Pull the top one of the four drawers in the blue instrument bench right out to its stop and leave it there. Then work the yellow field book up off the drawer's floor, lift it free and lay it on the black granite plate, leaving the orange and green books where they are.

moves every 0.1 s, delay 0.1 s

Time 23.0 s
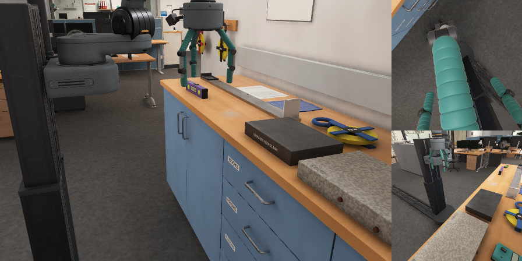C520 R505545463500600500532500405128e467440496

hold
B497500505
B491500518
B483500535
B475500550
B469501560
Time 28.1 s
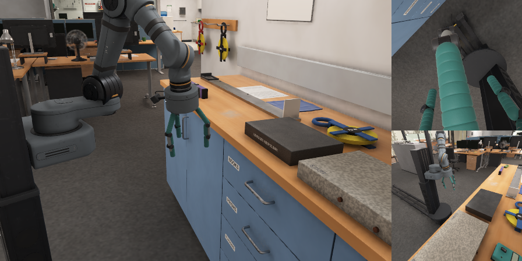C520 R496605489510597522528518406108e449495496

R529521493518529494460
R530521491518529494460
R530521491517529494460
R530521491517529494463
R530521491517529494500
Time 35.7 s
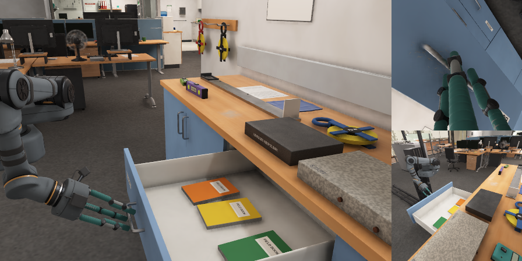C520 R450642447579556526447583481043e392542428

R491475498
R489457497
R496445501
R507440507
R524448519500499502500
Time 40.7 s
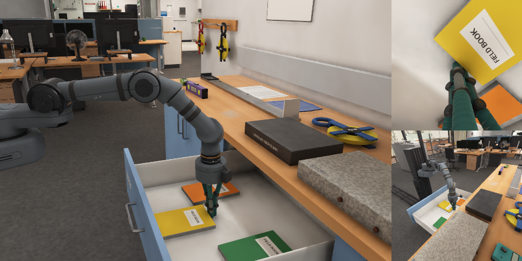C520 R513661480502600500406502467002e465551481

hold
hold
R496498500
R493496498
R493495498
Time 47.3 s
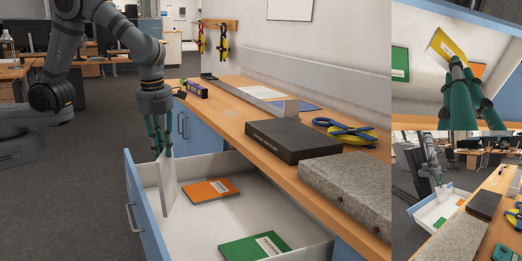C520 R477598468510599505405508530022e421495478

R513486508512535496500
R512488507513535496500
R512488507513534497500
R512488508512533497500
R512488508512534497500
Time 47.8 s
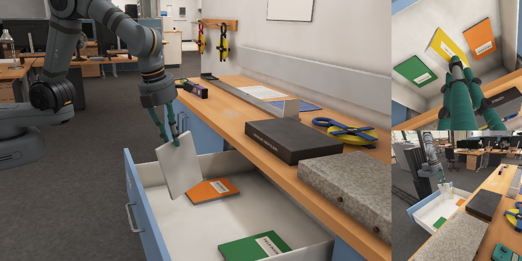C520 R485590473525596516451498587022e417494480

R511488508513534497500e488496505
R511488507513534496500e488496506
R512489506513534496500
R513489508515532497500
R514488511519527495500
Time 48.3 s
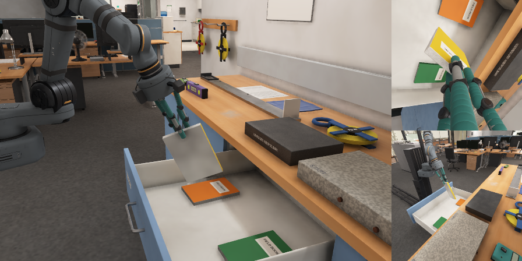C520 R492584477543589517512475596022e411492484

R516487510523523492500
R517487510525522491500
R518488510526521490500
R518489511526521490500
R519490510525521491500
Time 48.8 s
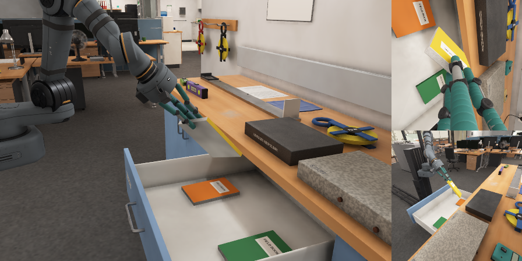C520 R502577483566568530541433562022e410493483

R522492511524519490500
R527495513522515488500
R536502516517509486500
R544509519512504485500
R547514520510502484500
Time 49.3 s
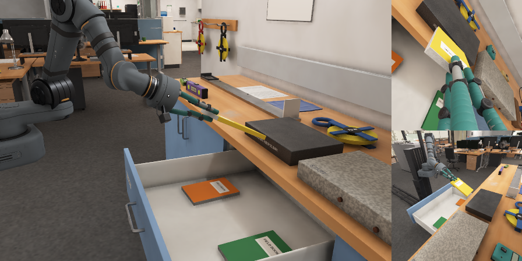C520 R515575489585542531537409520022e419498483

R547515520510501483500
R546515519508501485500
R545517519505501489500
R544518519503501491500
R542519518502500492500
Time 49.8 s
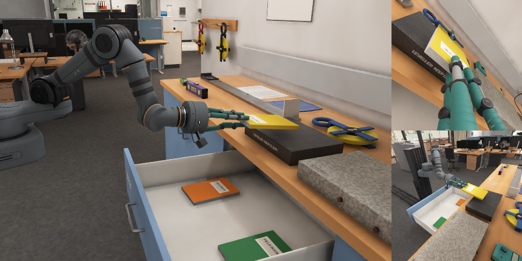C520 R544585500594511533511401503022e448528485

R530517512
R515514506500500498500
R504506503
R500501502500500499500
hold
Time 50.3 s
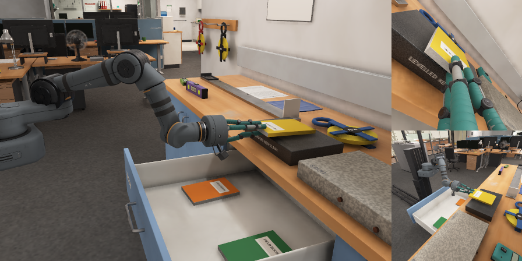C520 R555593504594506533505400502022e454539487

hold
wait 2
R501499500
R501498500
hold
hold
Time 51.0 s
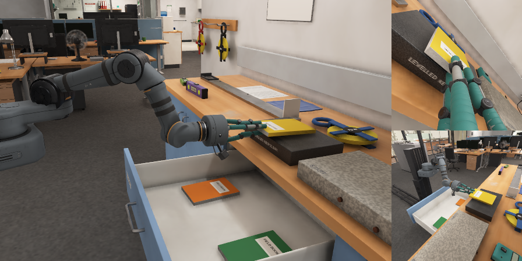C520 R555592504594506533505400502022e454538487

R500499500501500498500
hold
R500501500
R500505500500500499500
R500507500500500498500
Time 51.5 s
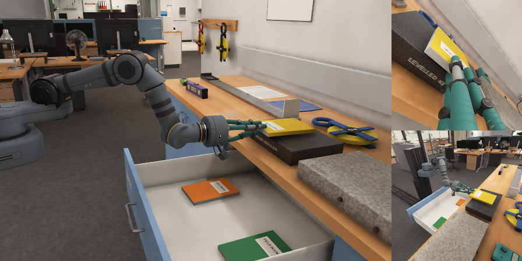C520 R555593504594504533504400501022e455540487

R501507500501500498500
R501505500501500499517
R500504500
hold
R500502500
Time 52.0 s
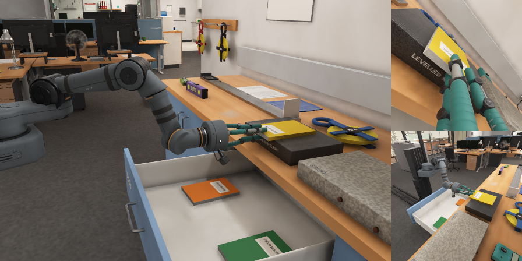C520 R555596504594502533502400501035e456544486

R494502498
R483501494
R481493493
R489480497
R500479501
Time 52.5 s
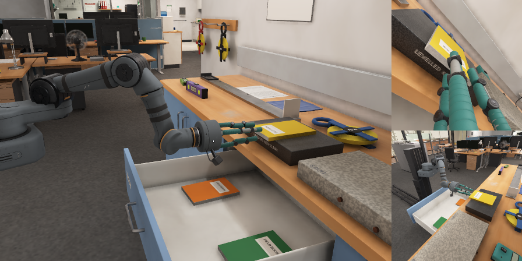C520 R549592502594502533502400500039e453538485

R509489504
R514498505
R513500504
R511500505
R511500505
